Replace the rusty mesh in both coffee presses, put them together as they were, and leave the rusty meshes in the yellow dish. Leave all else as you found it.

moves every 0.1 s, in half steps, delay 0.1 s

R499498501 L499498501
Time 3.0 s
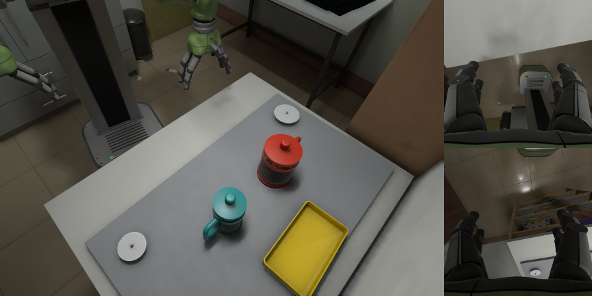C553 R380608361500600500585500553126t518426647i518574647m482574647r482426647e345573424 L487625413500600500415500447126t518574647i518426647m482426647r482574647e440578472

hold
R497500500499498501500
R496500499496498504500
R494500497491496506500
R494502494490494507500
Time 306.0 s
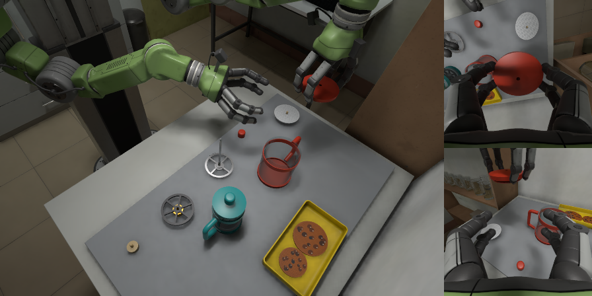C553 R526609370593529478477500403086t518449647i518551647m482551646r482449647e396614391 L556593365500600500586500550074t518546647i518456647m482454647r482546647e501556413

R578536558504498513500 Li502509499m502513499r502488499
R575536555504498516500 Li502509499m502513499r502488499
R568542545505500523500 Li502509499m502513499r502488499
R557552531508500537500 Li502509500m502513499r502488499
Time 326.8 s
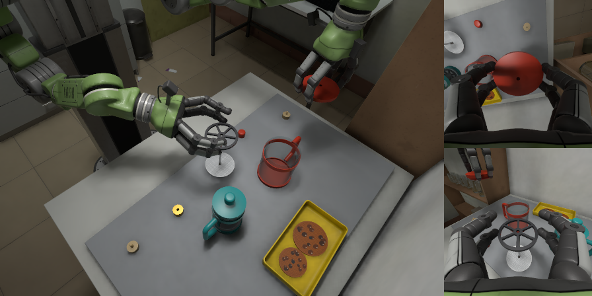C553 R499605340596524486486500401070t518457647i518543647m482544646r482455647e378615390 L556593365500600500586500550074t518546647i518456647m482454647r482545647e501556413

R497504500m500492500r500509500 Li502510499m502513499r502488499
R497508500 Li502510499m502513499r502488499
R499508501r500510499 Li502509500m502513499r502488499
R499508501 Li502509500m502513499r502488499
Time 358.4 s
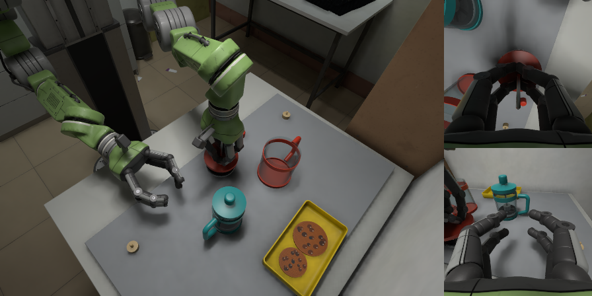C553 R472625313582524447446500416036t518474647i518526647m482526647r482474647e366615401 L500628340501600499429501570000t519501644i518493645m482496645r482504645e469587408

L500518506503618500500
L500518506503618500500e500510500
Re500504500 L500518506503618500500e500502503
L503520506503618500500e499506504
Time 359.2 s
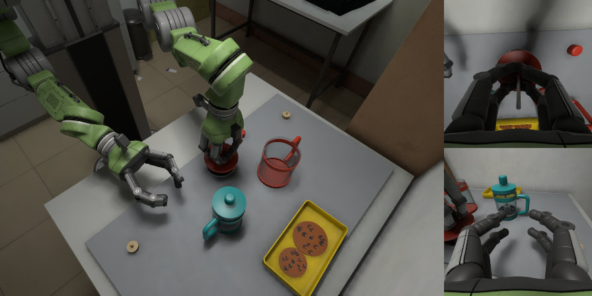C553 R471625314582524447446500416036t518474647i518526647m482526647r482474647e366615401 L500628341500600499587501549000t519501644i518492645m482496645r482504645e469587408

L503520503501618499500e497510503
L503520503501618499500e499512501
L503520503503618500500e499512501
L503520503503618500500e499512501
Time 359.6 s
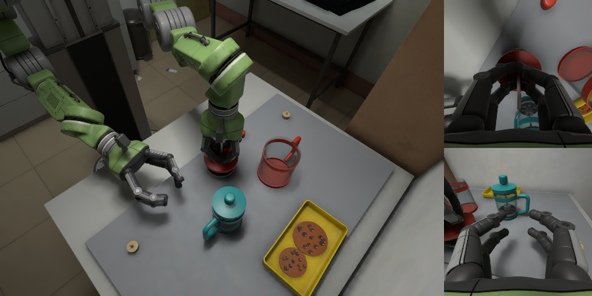C553 R471625314582524447446500416036t518474647i518526647m482526647r482474647e366614401 L500628341500600499597500475000t519501644i518492645m482496645r482504645e469587408

L503520503501618499500e497512503
L501520504501618499500e497514503
L501520504503618500500
L501520501503618500500
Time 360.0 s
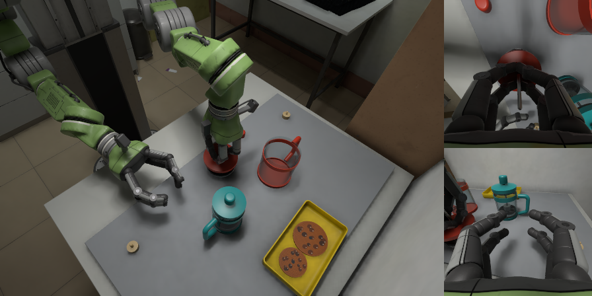C553 R471625314582524447446500416036t518474647i518526647m482526647r482474647e366615401 L500628341500600499542499409000t519501644i518493645m482496645r482504645e469587408

L501512501500596500500
L500498503500552500500
L500490503
L499490501m500544464r500456464
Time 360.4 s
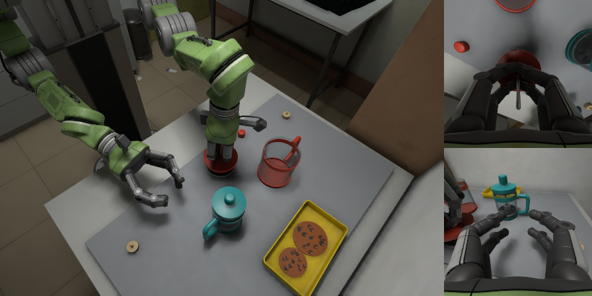C553 R472625313582524447446500416036t518474647i518526647m482526647r482474647e366615401 L500627341500600500479499402000t519501644i518493645m482496645r482505645e470589407

L497492503m500544463
hold
Lt500473480i500541469m500542466r500458466
L500500503500478500500t500478486i500534478m500535475r500465475
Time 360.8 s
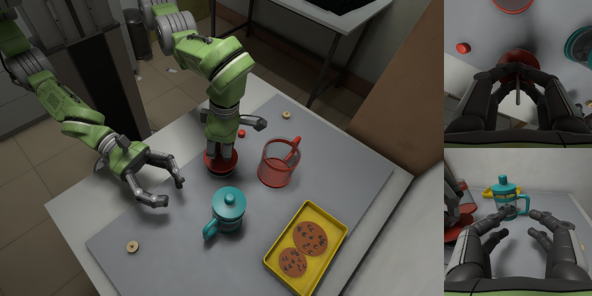C553 R472625313582524447446500416036t518474647i518526647m482526647r482474647e366615401 L500626341500600500478500402000t519501644i518493645m482496646r482504646e469588407

L499500501500432500500t500485491i500526485m500527483r500473483
L497500503500398500500t500491495i500517492m500518490r500482490
L497498503500388500500t500498498i500506497m500508496r500492496
L499498504500386500500t500502500i500501500m500502499r500498499
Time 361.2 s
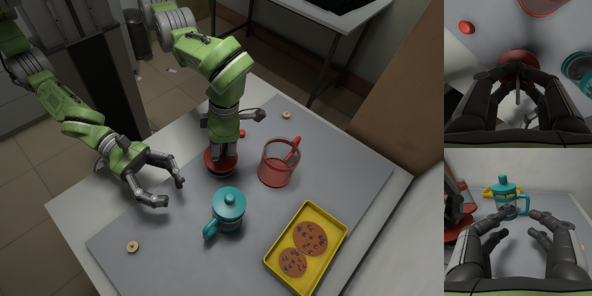C553 R472625313582524447446500416036t518474647i518526647m482526647r482474647e366615401 L500626341500600500522500403000t519502645i518492645m482495646r482505646e469586408

L499498504500384500500i500500499m500502498r500498498
L500500503500386500500i500501500
Re501498499 L500500500500386500500e501492499
L499500501499386501500t500489494i500516492m500518490r500482490e500500500
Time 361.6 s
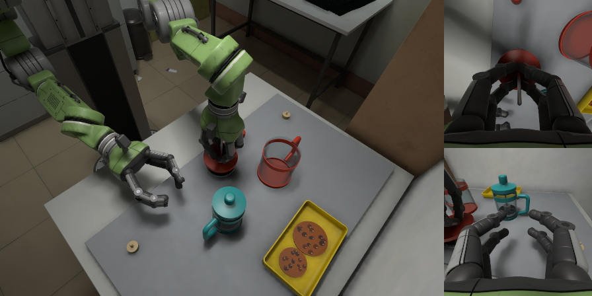C553 R472625313582524447446500416036t518474647i518526647m482526647r482474647e366614401 L500626341500600500593500464000t519505645i518491646m482493646r482506646e468580409

Re501506499 L499500501499386501500t500477484i500532477m500533475r500467475e501502499
L500498503500384500500t500473479i500537469m500538467r500462467e501502499
L499498504500384500500t500480486i500529479m500530477r500470477e501500499
L499498501500384500500t500511503i500491504m500490503r500510503e501498499
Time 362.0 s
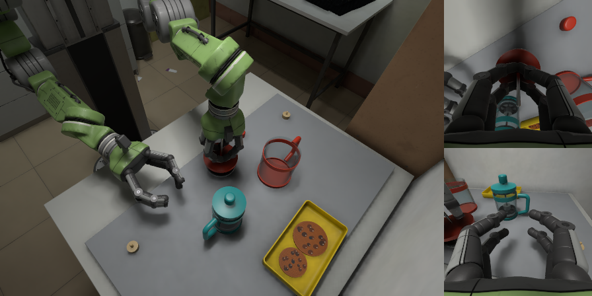C553 R472625313582524447446500416036t518474647i518526647m482526647r482474647e366615401 L500626341500600500587500549000t519503643i518493644m482495644r482504643e468580410

L499502501500386500500t500509503i500494504m500492503r500508503e501500499
L500500503500386500500t500509503i500493504m500492503r500509503e501498501
Re501496499 L500498503499386501500t500504501i500498502r500505502e501502499
L500500503499386501500i500502500m500499501r500502501e500500500
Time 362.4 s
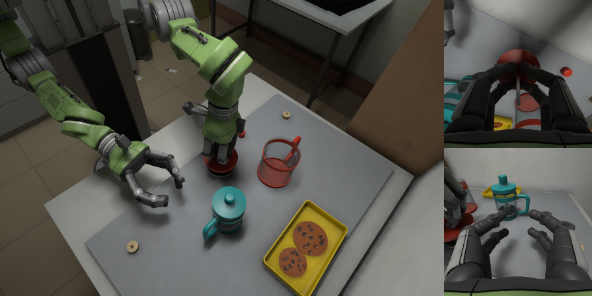C553 R472625313582524447446500416036t518474647i518526647m482526647r482474647e366615401 L500627341500600500529500596007t519511646i518488647m482488646r482511646e468580409

Re501506499 L500500503500384500500t500499500i500504499m500501500r500499500e501500499
L500498503500384500500t500504500i500505499m500497500r500503500e500500500
L497498503500386500500t500493496i500516492m500514493r500486493
L499498501500386500500t500479488i500532479m500532480r500469481
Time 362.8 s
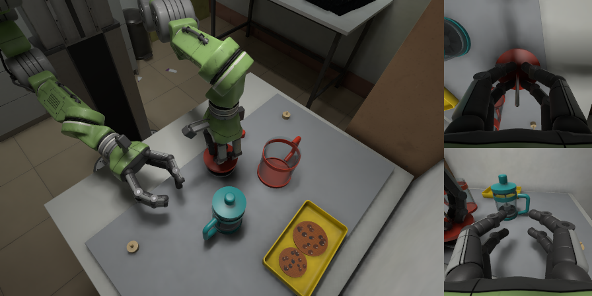C553 R472625313582524447446500416036t518474647i518526647m482526647r482474647e366615401 L500627341500600500445500584006t519513646i518491647m482487647r482513647e468580409

L500500503500384500500t500469480i500540465m500543466r500457467
L500498503500384500500t500475484i500533473m500533475r500467475
L500498503499386499500t500482489i500525482m500525483r500475483
L499500501499386499500t500488493i500516489m500517490r500483490
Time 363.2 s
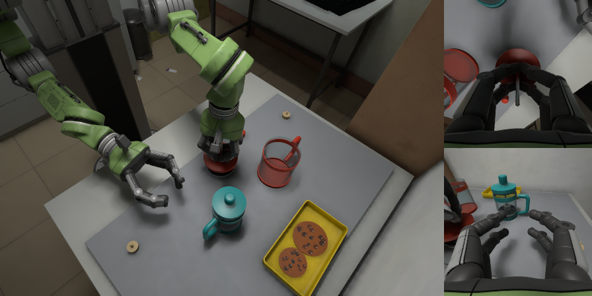C553 R472625313582524447446500416036t518474647i518526647m482526647r482474647e366615401 L500627341500600501401500511000t519509643i518499642m482496642r482505642e468574410

L497500503500384500500t500495497i500507495m500508496r500492496
L499504504500406500500t500502501i500498501m500498501r500502501
L501516504500454500500t500506502i500493503m500493503r500507503
L501520504500510500500r500507502
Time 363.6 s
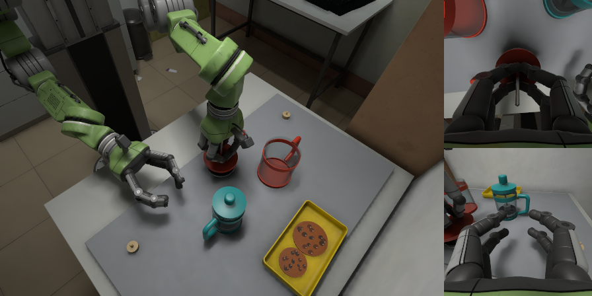C553 R472625313582524447446500416036t518474647i518526647m482526647r482474647e366615401 L500627341500600500423500436000t519510643i518498642m482494643r482506643e468575410

L499516504500566500500t500499500i500502499m500501499r500499499
L499516504500602500500t500486493i500521487m500520488r500480488
L500516503503616500500t500475485i500535473m500534475r500465475
L500514503503618500500t500475485i500535472m500534474r500464474
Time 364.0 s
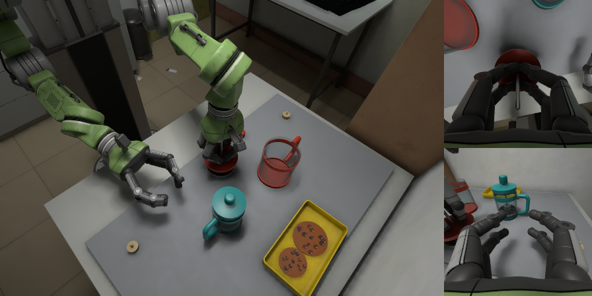C553 R472625314582524447446500416036t518474647i518526647m482526647r482474647e366615401 L500628341500600499405500469000t519508642i518497642m482495642r482507642e468578411

L501512504503618500500
L501512504503618500500i500535473m500534476
L500512503500618500500i500536472m500534475r500465475
L499512504500618500500t500476486
